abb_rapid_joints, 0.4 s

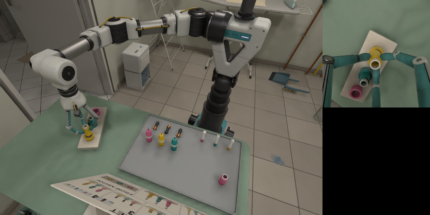R joints 94 51 -84 58 -94 92 -114, 679 -412 95, 2 0 -100, 50 -86 1, 21, tips 0 -19 198, 14 7 198, -14 8 198. Torso joints 270. Base. Camera 913 95 704, -60 -35 -72, -51 86 1
MoveAbsJ [94.3,51.0,-83.8,57.9,-94.2,91.9,-113.6], vmax, fine, tool0;
g_MoveTo 21.3;
Set_thumb [0.0,-19.4,198.1];
Set_index [14.1,7.4,198.2];
Set_middle [-13.7,8.0,198.3];
Set_torso [270.0];
Set_base [0.0,0.0,0.0];

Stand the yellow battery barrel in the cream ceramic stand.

MoveAbsJ [94.0,49.7,-84.1,54.7,-94.0,92.5,-115.5], vmax, fine, tool0;
g_MoveTo 6.4;
Set_thumb [0.0,-10.6,195.5];
Set_index [2.1,1.4,194.2];
Set_middle [-1.5,0.7,193.5];
Set_base [0.1,0.1,0.0];
